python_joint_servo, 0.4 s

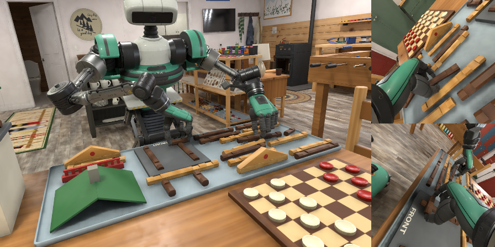R joints 73 38 -60 94 92 -74 -44, 522 -61 35, -1 -1 -100, 0 100 -1, 34, tips 15 12 125, 15 76 126, 6 45 63, -10 43 56, -22 42 51. L joints 53 45 -38 104 41 -73 28, 602 200 22, 1 0 -100, -98 19 0, 13, tips 15 -27 125, 15 -66 125, 6 -44 74, -10 -40 66, -21 -39 60. Torso joints 153. Base. Camera 1216 -326 340, -88 36 -32, 40 91 -6
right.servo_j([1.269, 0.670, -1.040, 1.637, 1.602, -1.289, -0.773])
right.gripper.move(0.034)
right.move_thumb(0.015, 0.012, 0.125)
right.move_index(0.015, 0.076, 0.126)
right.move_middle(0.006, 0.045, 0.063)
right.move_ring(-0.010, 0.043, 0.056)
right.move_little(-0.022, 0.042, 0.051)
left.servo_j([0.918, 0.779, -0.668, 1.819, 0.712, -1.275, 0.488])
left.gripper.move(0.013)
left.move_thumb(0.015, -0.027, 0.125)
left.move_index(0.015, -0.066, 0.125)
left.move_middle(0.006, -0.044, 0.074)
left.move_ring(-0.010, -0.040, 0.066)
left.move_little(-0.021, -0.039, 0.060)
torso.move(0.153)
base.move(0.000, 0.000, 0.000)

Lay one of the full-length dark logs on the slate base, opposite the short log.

right.servo_j([1.263, 0.669, -1.042, 1.634, 1.599, -1.283, -0.779])
right.gripper.move(0.019)
right.move_thumb(0.015, 0.022, 0.124)
right.move_index(0.016, 0.068, 0.125)
right.move_middle(0.006, 0.044, 0.063)
right.move_ring(-0.010, 0.044, 0.055)
right.move_little(-0.021, 0.042, 0.051)
left.servo_j([0.918, 0.777, -0.669, 1.816, 0.711, -1.275, 0.488])
left.move_thumb(0.015, -0.027, 0.124)
left.move_index(0.014, -0.067, 0.125)
left.move_middle(0.006, -0.043, 0.074)
